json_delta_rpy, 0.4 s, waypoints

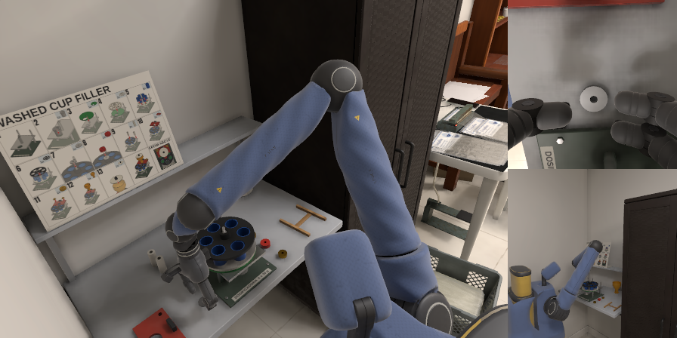R 489 113 34, 0 -1 -100, 100 2 0, 36, tips 0 -30 159, 15 29 160, -15 29 160. Base. Camera -143 290 838, 71 -45 -54, -58 -81 -10

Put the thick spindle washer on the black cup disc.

{"arm": {"position": {"x": -1.1, "y": 2.0, "z": -32.9}, "rotation": {"roll": 0.6, "pitch": 0.1, "yaw": -0.3}, "thumb": {"thumb_x": 0.0, "thumb_y": -0.6, "thumb_z": -0.8}, "index": {"index_x": 0.0, "index_y": 0.5, "index_z": 0.1}, "middle": {"middle_x": 0.0, "middle_y": 0.5, "middle_z": 0.1}}, "base": {"forward": 0.1, "left": 0.0, "turn_left": 0.0}}
